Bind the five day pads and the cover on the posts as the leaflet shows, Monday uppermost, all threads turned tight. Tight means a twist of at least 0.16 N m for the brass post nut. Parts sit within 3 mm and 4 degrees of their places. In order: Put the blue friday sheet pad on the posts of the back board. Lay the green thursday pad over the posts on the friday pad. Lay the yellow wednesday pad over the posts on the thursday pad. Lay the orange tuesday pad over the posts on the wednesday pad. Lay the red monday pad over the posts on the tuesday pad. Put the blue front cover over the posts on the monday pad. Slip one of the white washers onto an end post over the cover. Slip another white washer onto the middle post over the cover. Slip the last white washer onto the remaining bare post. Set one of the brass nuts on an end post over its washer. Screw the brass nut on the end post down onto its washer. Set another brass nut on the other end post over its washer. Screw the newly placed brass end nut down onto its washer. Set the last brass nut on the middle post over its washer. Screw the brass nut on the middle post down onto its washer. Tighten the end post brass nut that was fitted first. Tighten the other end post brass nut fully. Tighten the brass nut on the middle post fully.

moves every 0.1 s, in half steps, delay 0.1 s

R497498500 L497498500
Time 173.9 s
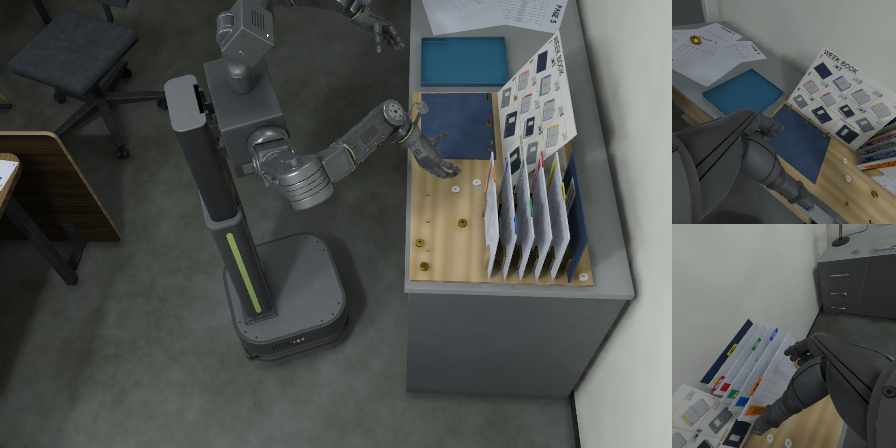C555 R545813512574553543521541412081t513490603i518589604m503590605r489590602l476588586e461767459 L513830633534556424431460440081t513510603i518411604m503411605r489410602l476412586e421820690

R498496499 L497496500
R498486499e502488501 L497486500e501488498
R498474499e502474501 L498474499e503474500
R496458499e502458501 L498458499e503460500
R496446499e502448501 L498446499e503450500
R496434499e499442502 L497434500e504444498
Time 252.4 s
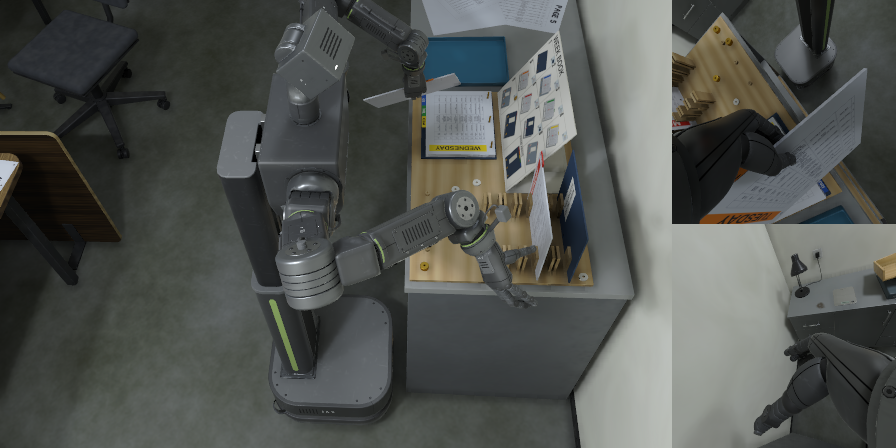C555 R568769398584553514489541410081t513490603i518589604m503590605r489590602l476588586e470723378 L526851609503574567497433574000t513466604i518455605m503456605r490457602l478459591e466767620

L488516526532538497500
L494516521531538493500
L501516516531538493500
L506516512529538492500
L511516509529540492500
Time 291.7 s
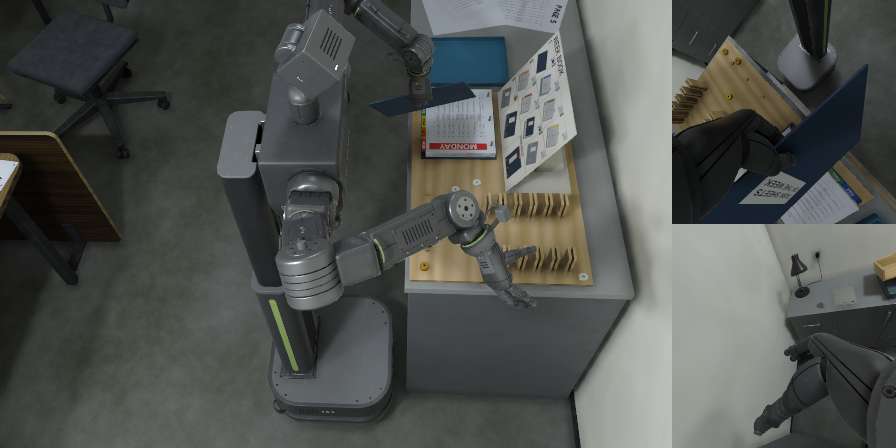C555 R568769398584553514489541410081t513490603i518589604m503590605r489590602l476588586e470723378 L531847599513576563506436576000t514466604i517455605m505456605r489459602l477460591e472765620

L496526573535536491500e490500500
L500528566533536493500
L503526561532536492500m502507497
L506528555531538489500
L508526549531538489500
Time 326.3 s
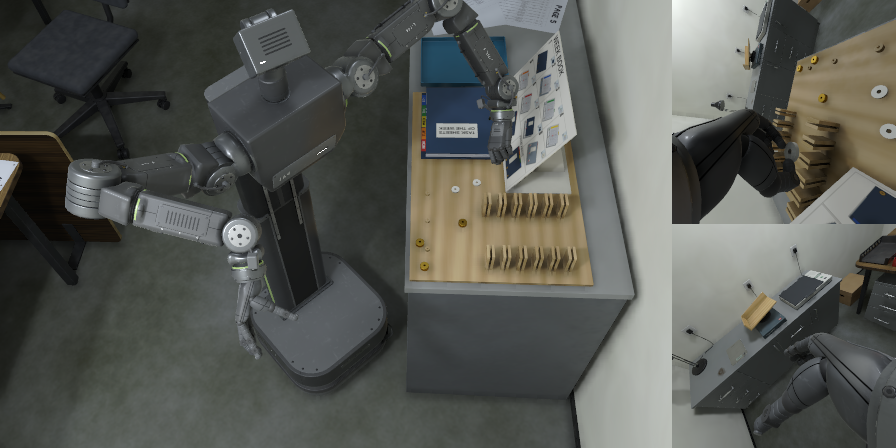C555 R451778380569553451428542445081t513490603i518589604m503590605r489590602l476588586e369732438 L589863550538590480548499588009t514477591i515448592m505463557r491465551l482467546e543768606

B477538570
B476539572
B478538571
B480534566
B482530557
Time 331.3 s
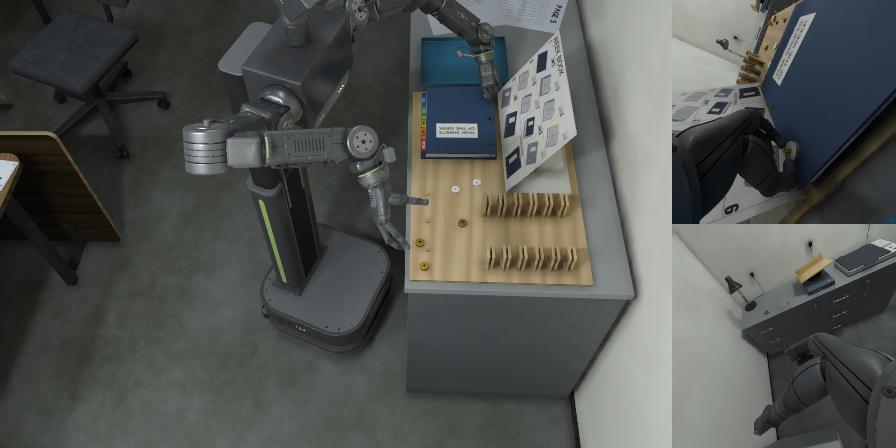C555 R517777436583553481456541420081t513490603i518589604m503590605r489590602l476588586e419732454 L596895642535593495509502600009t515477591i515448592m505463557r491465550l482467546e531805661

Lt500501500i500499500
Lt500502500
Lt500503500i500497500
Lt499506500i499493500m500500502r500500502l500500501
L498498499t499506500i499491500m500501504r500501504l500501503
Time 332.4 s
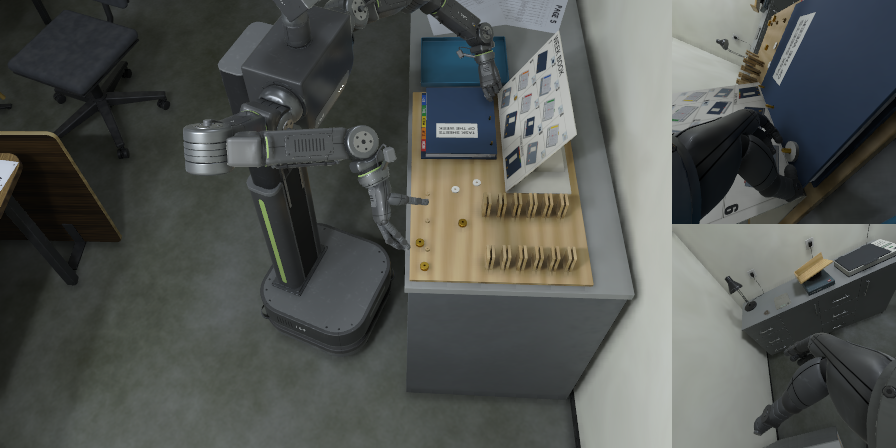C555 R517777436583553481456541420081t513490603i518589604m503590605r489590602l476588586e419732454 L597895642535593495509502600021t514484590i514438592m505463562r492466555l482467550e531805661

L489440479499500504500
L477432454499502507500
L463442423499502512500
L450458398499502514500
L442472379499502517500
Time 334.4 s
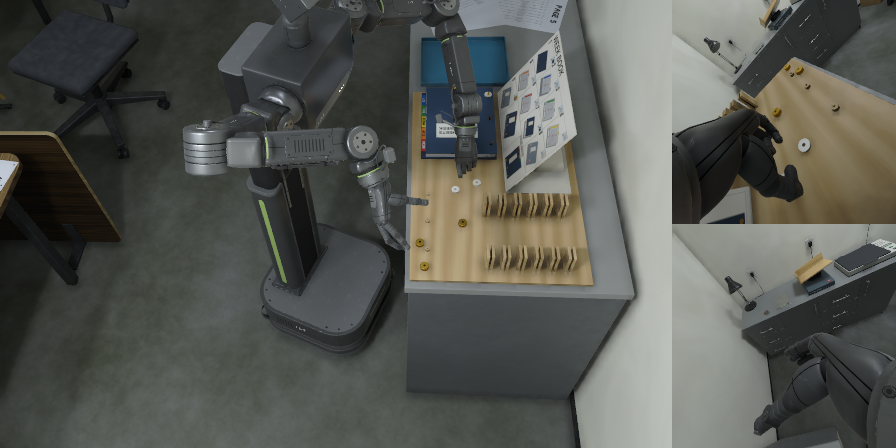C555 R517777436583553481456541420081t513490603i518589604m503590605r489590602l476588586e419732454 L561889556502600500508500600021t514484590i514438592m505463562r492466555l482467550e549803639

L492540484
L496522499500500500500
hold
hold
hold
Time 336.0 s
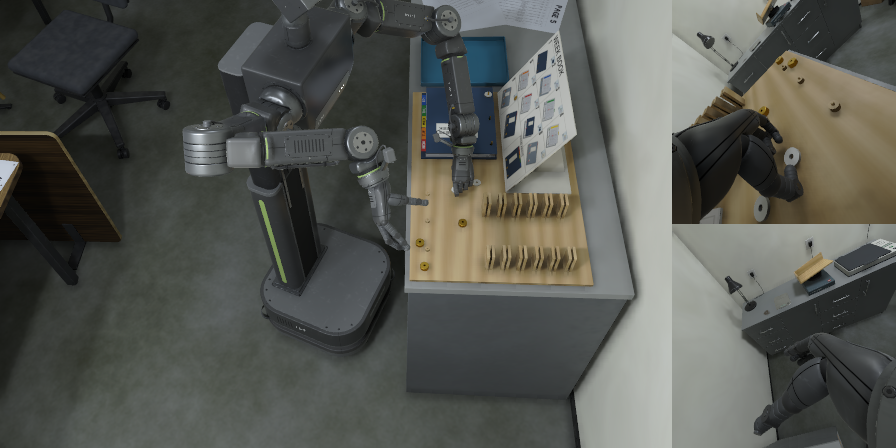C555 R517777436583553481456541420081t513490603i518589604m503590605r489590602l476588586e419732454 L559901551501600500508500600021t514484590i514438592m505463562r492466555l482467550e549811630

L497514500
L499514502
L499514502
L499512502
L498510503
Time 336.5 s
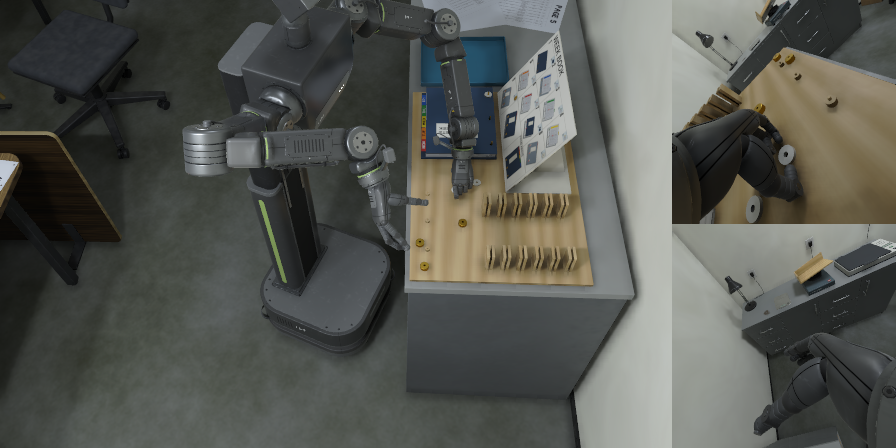C555 R517777436583553481456541420081t513490603i518589604m503590605r489590602l476588586e419732454 L559904551501600500508500600021t514484590i514438592m505463562r492466555l482467550e548813629

L498498503
L498496503
Li500499501
hold
hold
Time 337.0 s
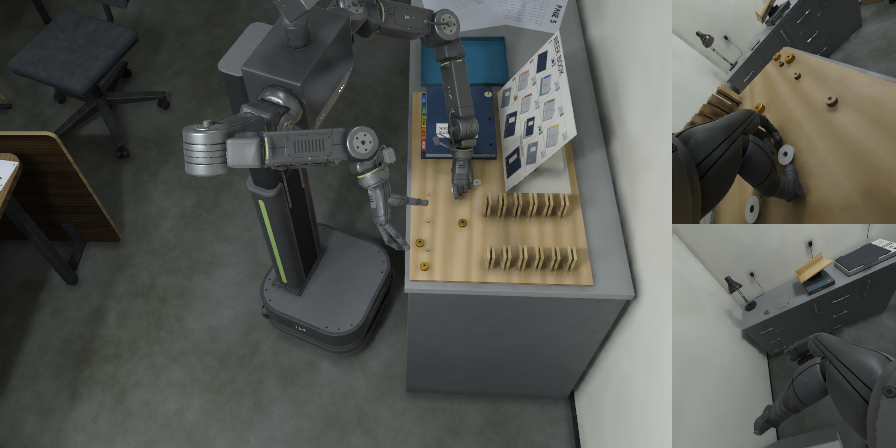C555 R517777436583553481456541420081t513490603i518589604m503590605r489590602l476588586e419732454 L559904551501600500508500600021t514484590i514438591m505463562r492466555l482467550e548813629

Li499499500
Lt500495500i500505500
hold
hold
Lt500498500i500505500
Lt500498500i500505500
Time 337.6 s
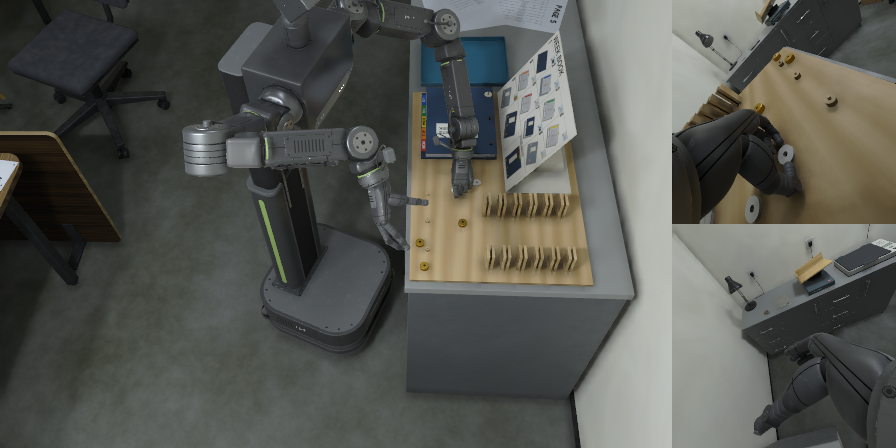C555 R517777436583553481456541420081t513490603i518589604m503590605r489590602l476588586e419732454 L559904551501600500508500600015t514480590i514442592m505463562r492466555l482467550e548813629

Li501505500
Li500501500
Li500502499m500500499r500500499
Lt501497499i501504498m500500497r500500497l500500498
L499500502l501500498
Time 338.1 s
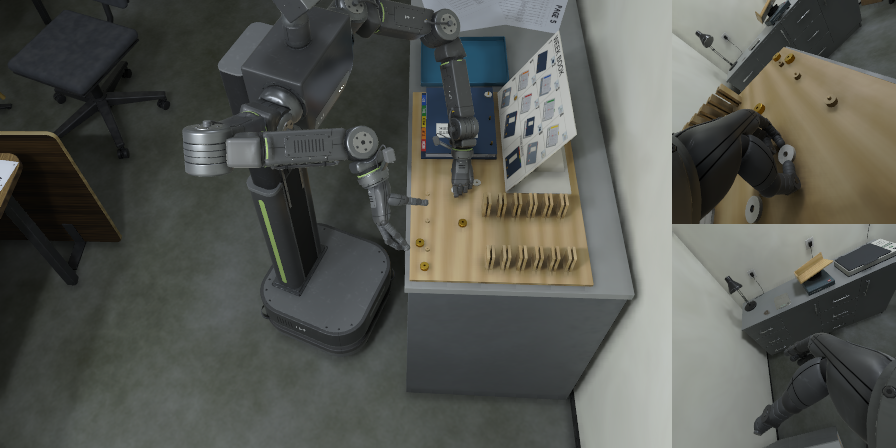C555 R517777436583553481456541420081t513490603i518589604m503590605r489590602l476588586e419732454 L559904551501600500508500600012t514479590i514445592m505463562r492466555l482467550e548813629

Lt501496499i501505498m500500497
Lm500500497r500500498l501500498
Lt500497499r500500498
Lm500500497r500500498l500500498
Lr500500498l500500498
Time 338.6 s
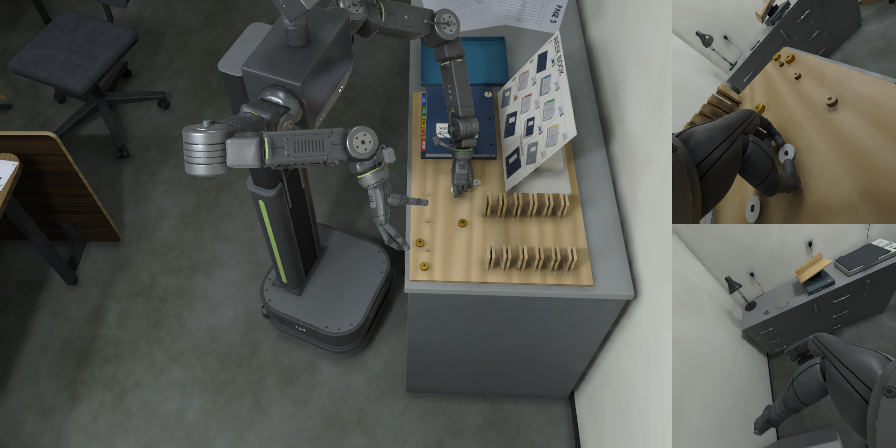C555 R517777436583553481456541420081t513490603i518589604m503590605r489590602l476588586e419732454 L559904551501600500508500600010t515477590i515446591m505463557r492466551l482467547e548813629

hold
Lm500499498r500499498l500499498
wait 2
L499490502
L497478500
L497460500
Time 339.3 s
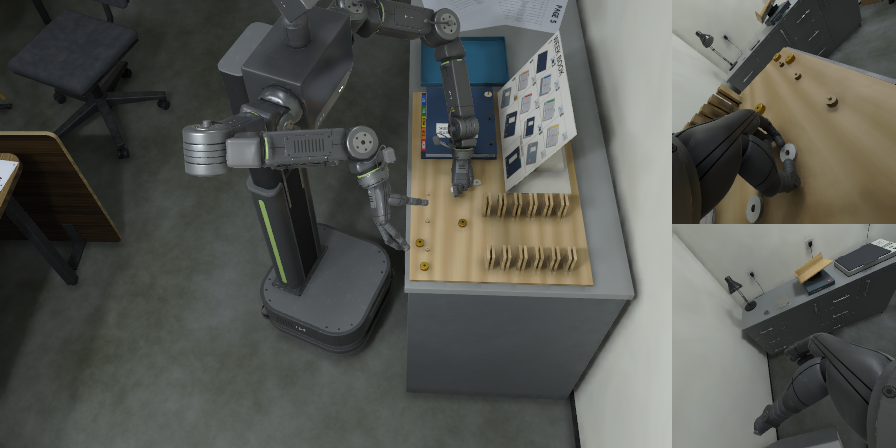C555 R517777436583553481456541420081t513490603i518589604m503590605r489590602l476588586e419732454 L559903551501600500508500600010t515477590i515447591m505462554r492465549l482466544e548813629

L501444506i500503499m500500501r500499500
L512440530i500503500m500501502r500499501l500500501
L527446556
L541458585t499499499m500501502r500500502l500500502
L551468600i501504498
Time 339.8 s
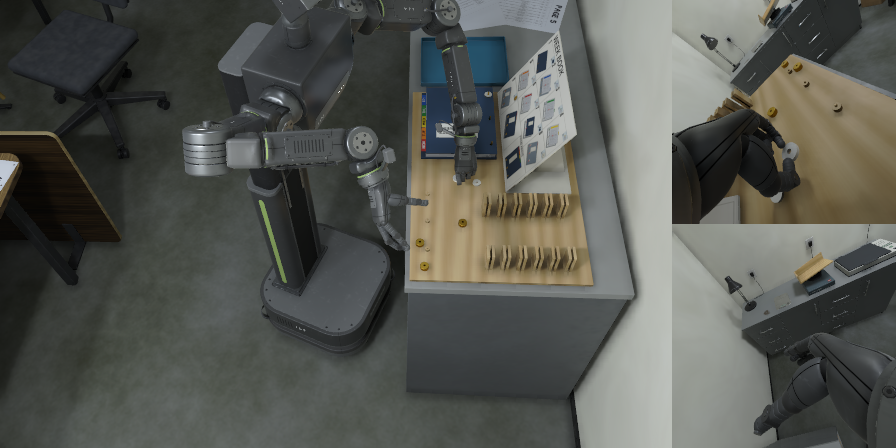C555 R517777436583553481456541420081t513490603i518589604m503590605r489590602l476588586e419732454 L561893556501600500508500600009t515476590i515447592m505463556r492465549l482466545e549807636

L557476612
L560480615t500497499i501506498r500500499
L560480615i501505498m500499499l500500499
L559480614t500497499
L559480614500502500500t500498499
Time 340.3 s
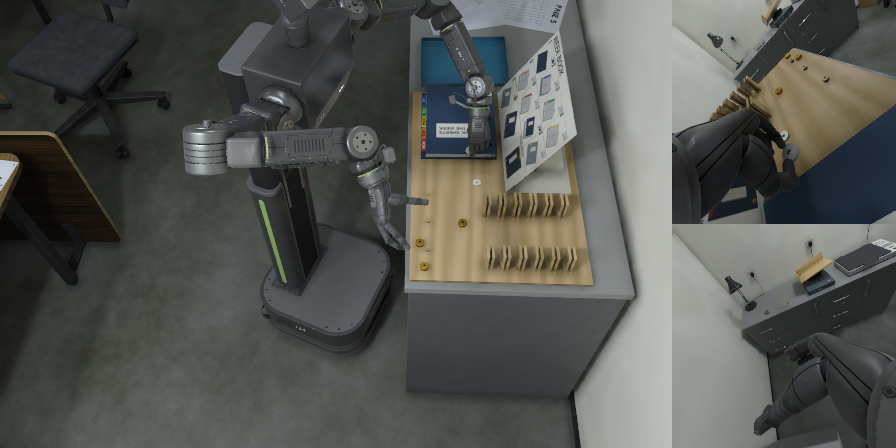C555 R517777436583553481456541420081t513490603i518589604m503590605r489590602l476588586e419732454 L573888579501600500508500600009t514477591i515447592m505463556r492465550l482466545e542802650

L560480615i500504498m500500501r500500501l501500501
L560480615
L559478614
L555480608
L550484599
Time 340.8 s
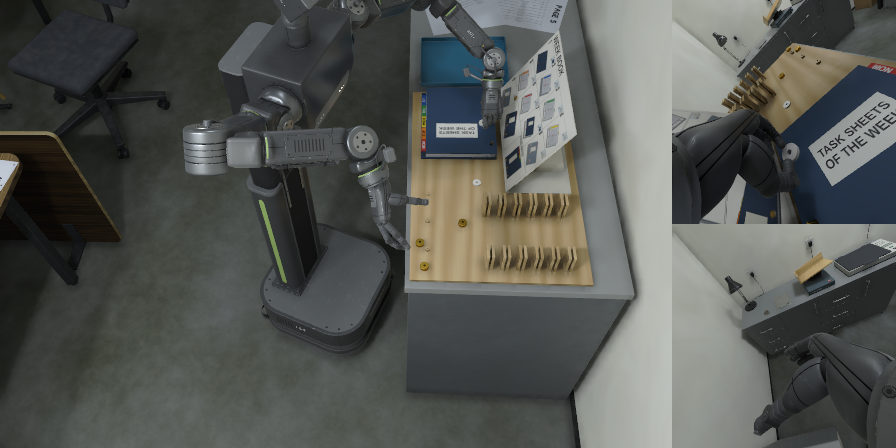C555 R517777436583553481456541420081t513490603i518589604m503590605r489590602l476588586e419732454 L586884603500600500509500600009t514477591i515447592m505463557r492465551l482466546e538799657

L536502574
L522518547
L508522522t501497498i501505498
Li501504498
hold
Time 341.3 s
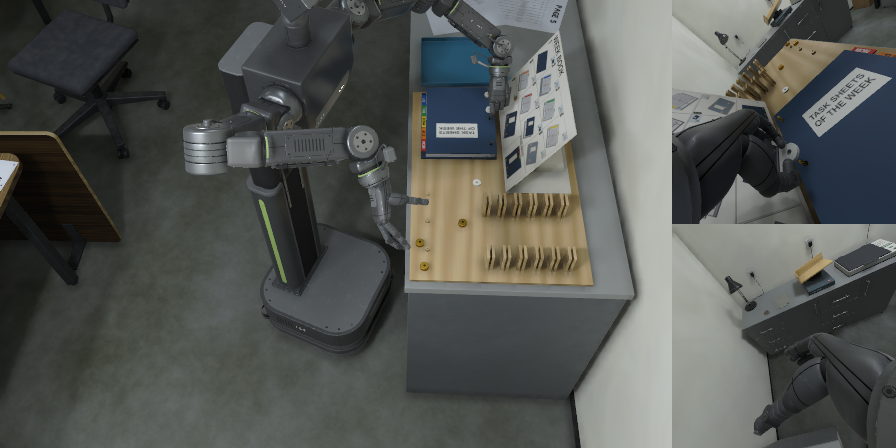C555 R517777436583553481456541420081t513490603i518589604m503590605r489590602l476588586e419732454 L592885615500600500509500600009t514477591i515447592m505463557r492465551l482466546e538801656

Lt500498499
hold
hold
L503510500494500498500
L506520499488500496500
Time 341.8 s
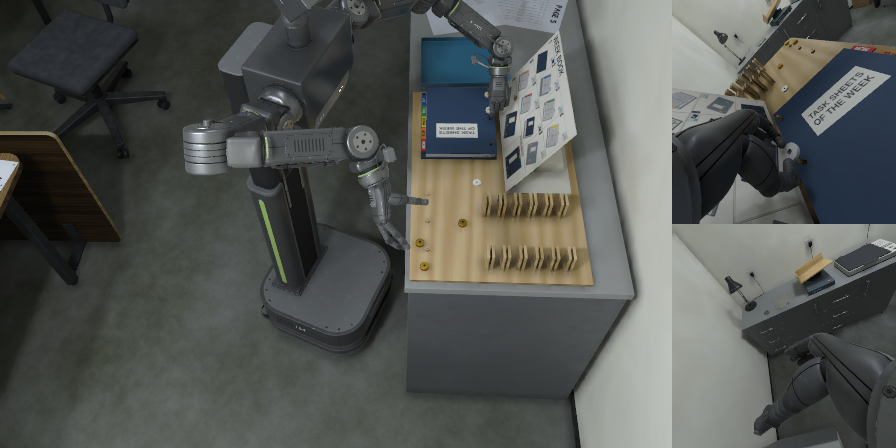C555 R517777436583553481456541420081t513490603i518589604m503590605r489590602l476588586e419732454 L592886615501600500509500600009t515476591i515447592m505463557r492465551l482466546e538801656

L506526499485500496500
L504526498486500495500
L503524500
L500522500
L499520502498500499500
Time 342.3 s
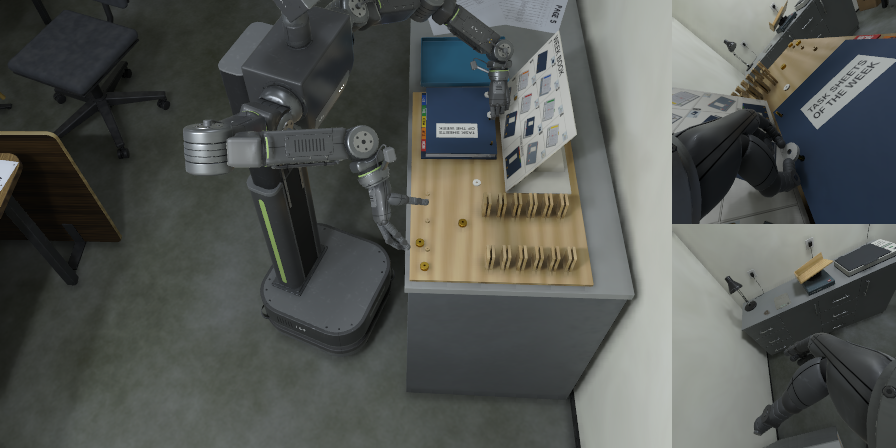C555 R517777436583553481456541420081t513490603i518589604m503590605r489590602l476588586e419732454 L594891615503600492509508599009t515476591i515447592m505463557r492465551l482466546e538806653

L497520500
L497520500
L497518500
L498512499
hold
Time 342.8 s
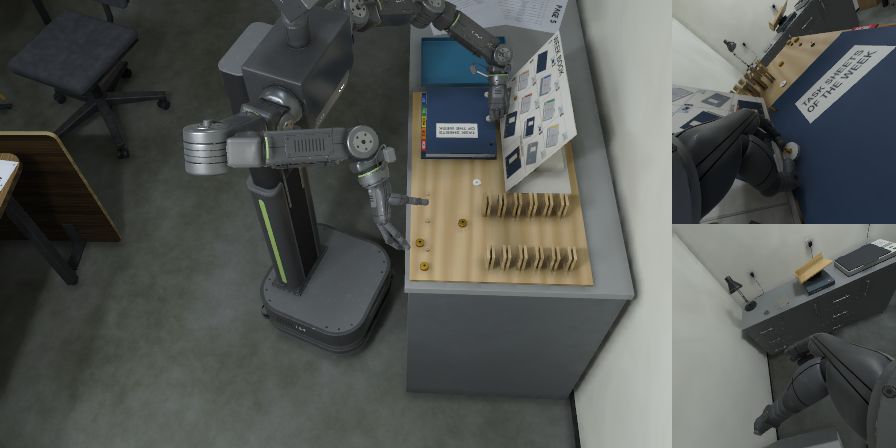C555 R517777436583553481456541420081t513490603i518589604m503590605r489590602l476588586e419732454 L594895615503600491509509599009t515476591i515447592m505463557r492465551l482466546e539810650

hold
L497500500
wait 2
Li500502499
Lt501500500i500501500
Lt500501500i500499500
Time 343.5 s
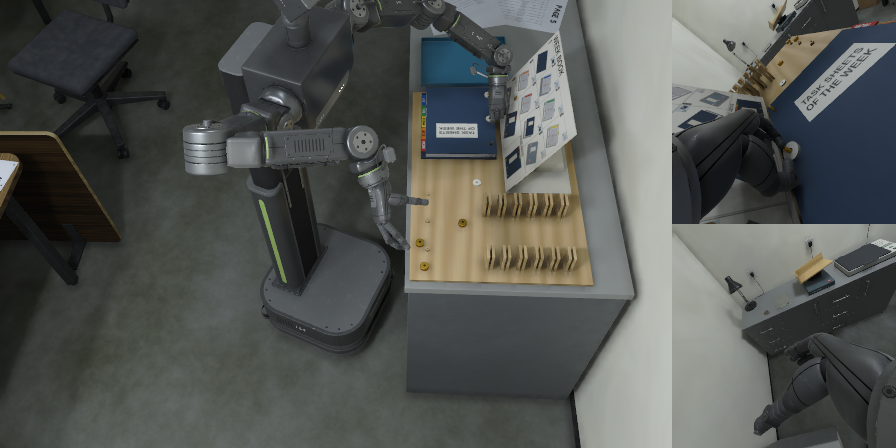C555 R517777436583553481456541420081t513490603i518589604m503590605r489590602l476588586e419732454 L594896615503600491509509599008t514476590i515448592m505463557r492465551l482466546e539810649

Lt500502500i500498500
Lt500503500i500497500
Lt500504500i500497500
Lt499508501i499491500m500500502r500500502l500500501
Lt499505500m500501504l500501502
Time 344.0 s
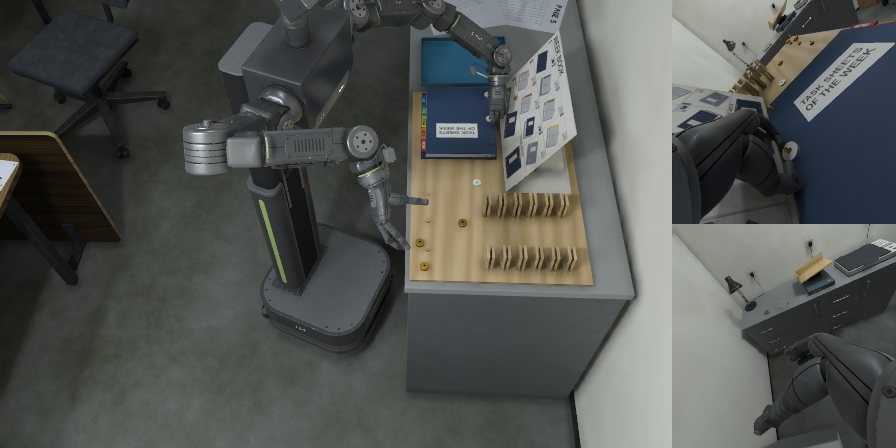C555 R517777436583553481456541420081t513490603i518589604m503590605r489590602l476588586e419732454 L594896615503600491509509599014t514480590i515444592m505463557r492465551l482466546e539810649

Lm500501504l500501502
Lm500500503r500500502l500501502
L497488500m500500502
L497468500l500500501
L494446488r500501501l500500501
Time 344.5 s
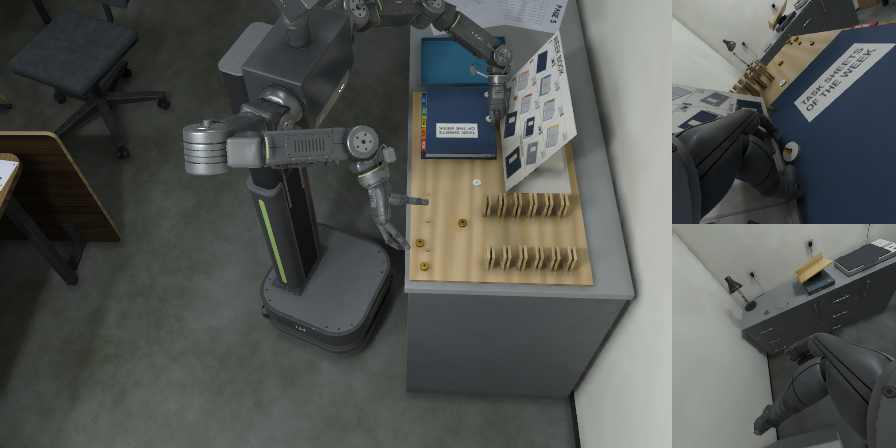C555 R517777436583553481456541420081t513490603i518589604m503590605r489590602l476588586e419732454 L594895615503600491509508599021t514484590i514437592m505463562r492465554l482467549e539810650

L489430471
L478430440497502500500
L467440409r500501501
L455460384
L448476374500500500500e515484491
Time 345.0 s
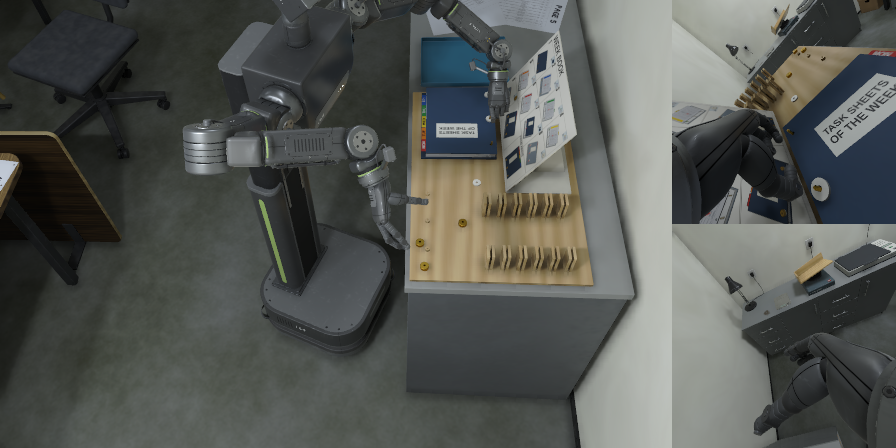C555 R517777436583553481456541420081t513490603i518589604m503590605r489590602l476588586e419732454 L591883604503600491510509599021t513484590i514437592m505464562r492466555l482467550e538802656

L446490370502500501500
L445504369504500501500
L448518368506500502500
L453528368508498503500
L461538371509498505500
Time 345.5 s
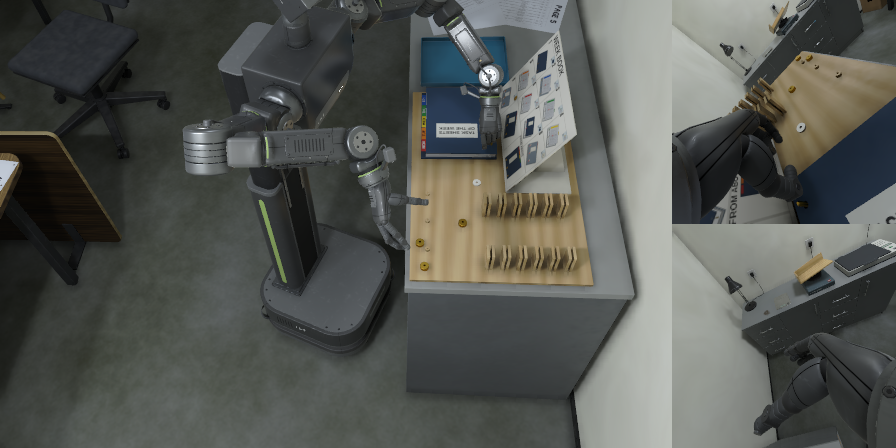C555 R517777436583553481456541420081t513490603i518589604m503590605r489590602l476588586e419732454 L580883577502600494509506599021t513484590i514437592m505464562r492467555l482467550e542801651

L469546380510498503500
L479554406509498502500
L487558442
L492550474
L495532494
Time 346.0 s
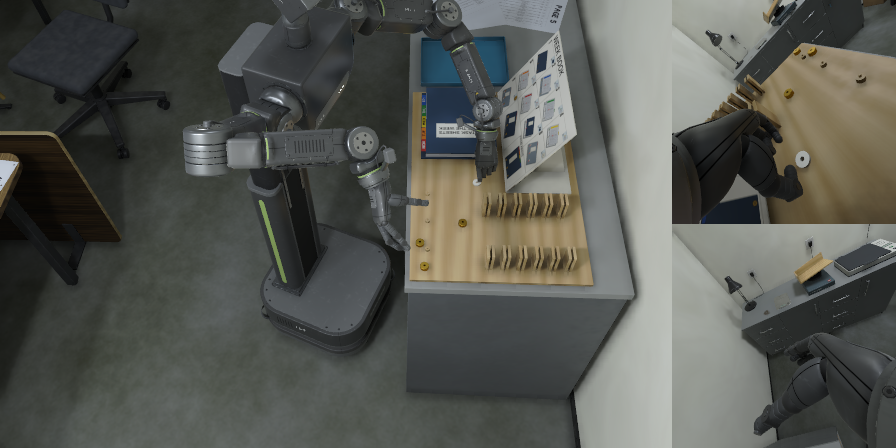C555 R517777436583553481456541421081t513490603i518589604m503590605r489590602l476588586e419732454 L576894557500600500508500600021t513484590i514437592m505464562r492467555l482467550e549807634

L497514500500500500500
hold
hold
hold
hold
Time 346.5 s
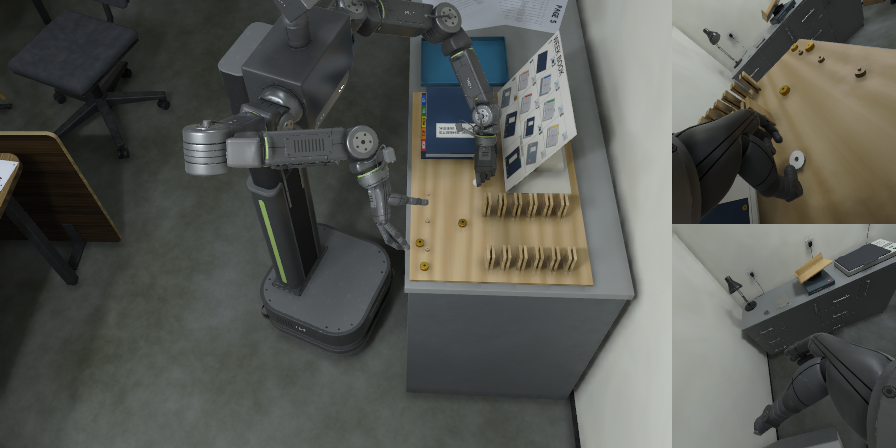C555 R517777436583553481456541420081t513490603i518589604m503590605r489590602l476588586e419732454 L575897556500600500508500600021t513484590i514437592m505464562r492467555l482467550e549810631

hold
L500498503
hold
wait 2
L499500502
L496504502
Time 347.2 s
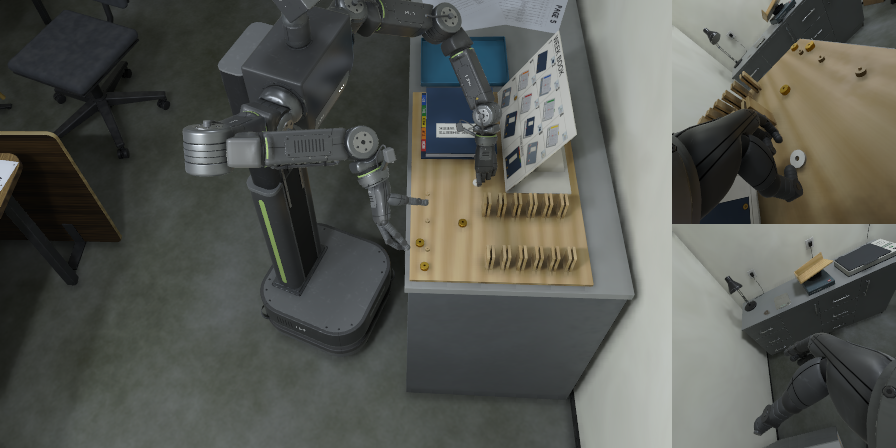C555 R517777436583553481456541420081t513490603i518589604m503590605r489590602l476588586e419732454 L576897556500600500508500600021t513484590i514437592m505464562r492467555l482467550e549810631

L496508502
L496510502
L497512500
L499512502
L497514500
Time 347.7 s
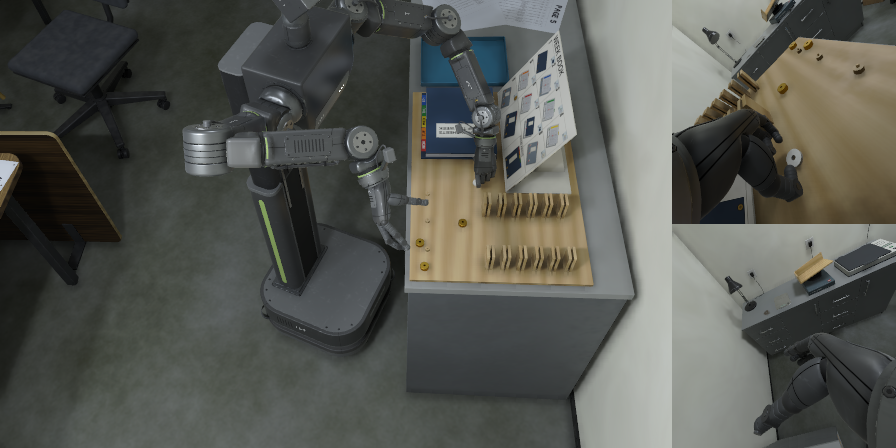C555 R517777436583553481456541420081t513490603i518589604m503590605r489590602l476588586e419732454 L575899557500600500508500600021t513484590i514437592m505464562r492467555l482467550e549811631

L497514500
L497514500
L499512502
L499512502
L499512502
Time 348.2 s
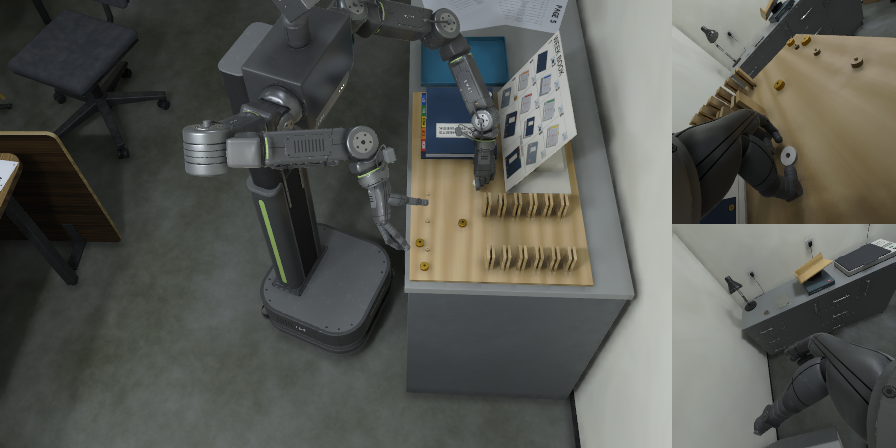C555 R517777436583553481456541420081t513490603i518589604m503590605r489590602l476588586e419732454 L575902557500600500508500600021t513484590i514437592m505464562r492467555l482467550e548813629

L499512502
L497514500
L497512500
L499498502
hold
